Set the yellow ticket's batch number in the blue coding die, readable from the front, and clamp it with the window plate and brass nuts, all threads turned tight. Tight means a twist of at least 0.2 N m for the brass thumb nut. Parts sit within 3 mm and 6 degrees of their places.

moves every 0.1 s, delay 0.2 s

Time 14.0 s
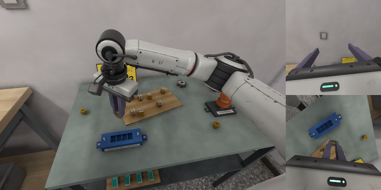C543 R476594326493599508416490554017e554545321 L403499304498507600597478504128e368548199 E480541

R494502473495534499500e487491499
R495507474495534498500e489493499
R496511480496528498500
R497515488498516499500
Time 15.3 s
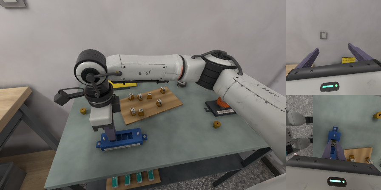C543 R472601308500600500483500598017e546543320 L403498304498507600597478504128e368547200 E480541

R500506500
R500506500
R500506500
R500505500
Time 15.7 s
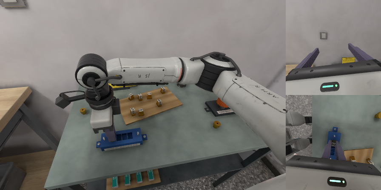C543 R472603308500600500483500598017e546544320 L403498304498507600597478504128e368547200 E480541

R500504500
hold
hold
R500501500500500500510
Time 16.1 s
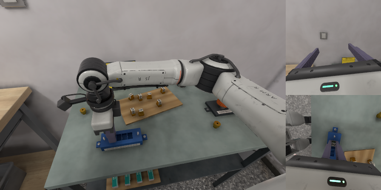C543 R472605308500600500483500598017e546545320 L403498304498507600597478504128e368547200 E480541

R500501500500500500508
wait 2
R500499500
R500493500
R501485501500499500500
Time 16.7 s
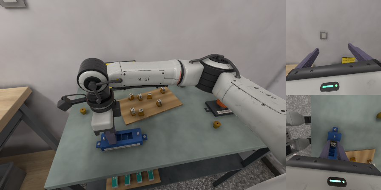C543 R472606308500600500483500598025e546545320 L403498304498507600597478504128e368547200 E480541

R505477506501491501500
R510473512502482501500
R514481518503474501500
R516491521503469502500
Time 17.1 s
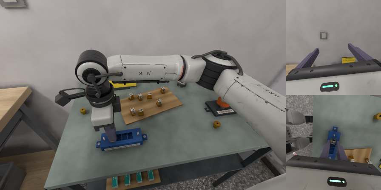C543 R473601308500600500480500598025e547542320 L403498304498507600597478504128e368547200 E480541

R518497523504467501500
R518499523504466500500
R518499523503466499500
R518499523502466498500
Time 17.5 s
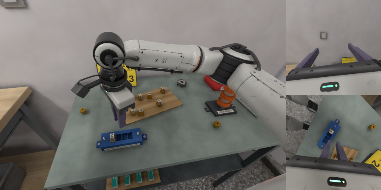C543 R479594317496600504443494582025e557539321 L403498304498507600597478503128e368547200 E480541

R518500523501466497500
R518500523500466496500
R518501523499466496500
R518503523499467496500
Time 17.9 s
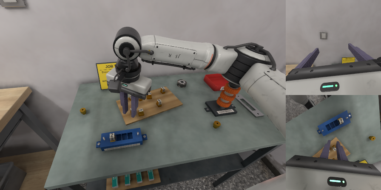C543 R488594328495600505407493536025e565539321 L403498304498507600597478504128e368547200 E480541

R515508520499470497500
R512513515498476497500
R507514509499486498500
R503512504500494500500
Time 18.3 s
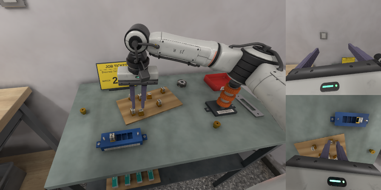C543 R496595338498600501401499487025e569539321 L403498304498507600597478504128e368547200 E480541

R501506501
R500502500
hold
hold
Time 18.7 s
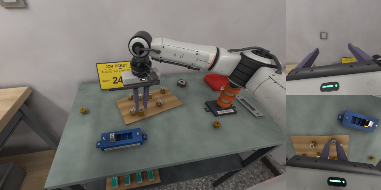C543 R498600340499600500403499474025e570541320 L403498304498507600597478504128e367547200 E480541

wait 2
R500504499500501500500
R500508499500502500500
R500513500500502499500
R500516500
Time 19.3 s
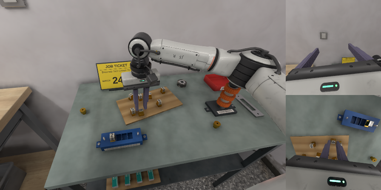C543 R498601340500600500403500475025e570542320 L403498304498507600597478504128e368547200 E480541

R500513500
R500508500
hold
R500501500
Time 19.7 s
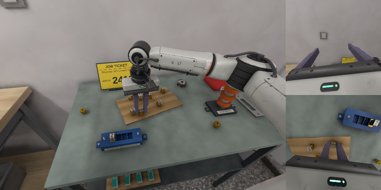C543 R498607340501600500403500477025e569544320 L403498304498507600597478504128e368547200 E480541

hold
hold
R500500500500500501475
hold
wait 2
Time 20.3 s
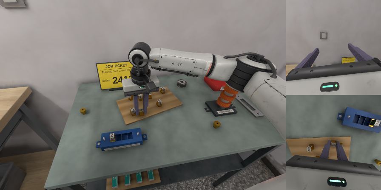C543 R498608340500600500403500476025e570545320 L403498304498507600597478504128e368547200 E480541

hold
hold
R500496500
R500488500500501500500
R497478496501507500500
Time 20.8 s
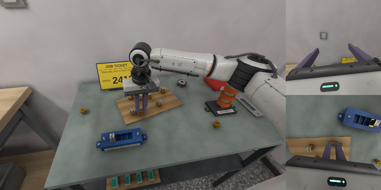C543 R498608340500600500403500477017e570545320 L403498304498507600597478504128e368547200 E480541

R493469489501516501500
R489471482501525502500
R486483478501531502500
R484493477501535503500
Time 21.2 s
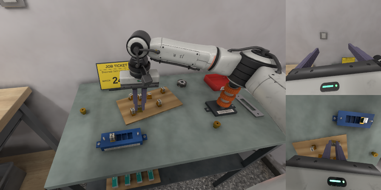C543 R496597337498600502400499494017e569541320 L403498304498507600597478504128e368547200 E480541

R484498476500536503500
R484499476499536503500
R485499476499537502500
R485499476498537501500
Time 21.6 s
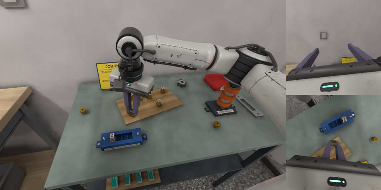C543 R490594328497600504408495539017e566540321 L403498304498507600597478504128e368547200 E480541

R484499476497536500500
R484501476496536500500
R485505476496536499500
R488511481497529499500e484502499
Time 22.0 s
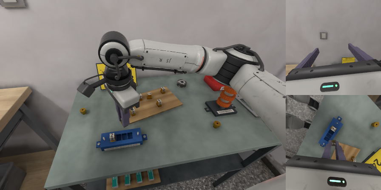C543 R482594316498600503448496585017e558540321 L403498304498507600597478504128e368547200 E480541

R492515489499517500500
R497514496500508500500
R500509499
R500504500
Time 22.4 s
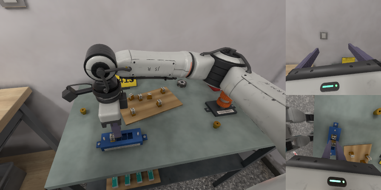C543 R478598309500600500480500598017e551541321 L403498304498507600597477504128e368548200 E480541

R500501500
R500500500
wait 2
R500502500
R500504500
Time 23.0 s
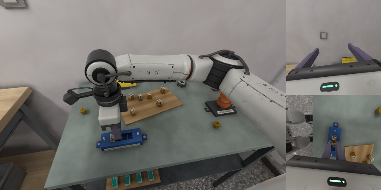C543 R477601309500600500483500598017e551543321 L403498304498507600597478504128e368548199 E480541

R500506500
R500506500
R500506500
R500507500
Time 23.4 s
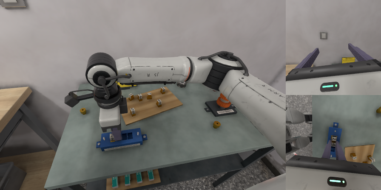C543 R477603309500600500483500598017e551544321 L403498304498507600597478504128e368548199 E480541

R500505500
R500503500
hold
hold
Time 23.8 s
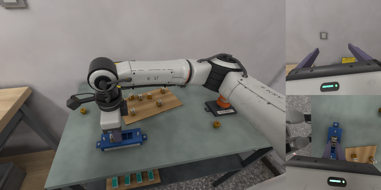C543 R477606309500600500483500598017e551545321 L403498304498507600597478504128e368548199 E480541

R500501500500500500515
hold
hold
hold
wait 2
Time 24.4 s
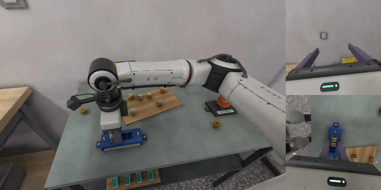C543 R477606309500600500483500598029e551545321 L403498304498507600597478504128e368548200 E480541

R500498500
R500493500
R501486502500499500500
R505478510502493501500
R511474520505485503500
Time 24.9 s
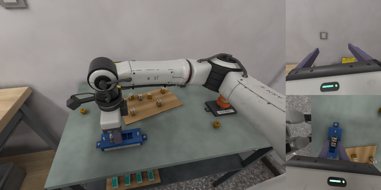C543 R477605309500600500483500598032e551545321 L403498304498507600597478504128e368548199 E480541

R517480531508477504500
R520490539510472503500
R522496543510469502500
R523498544509468500500
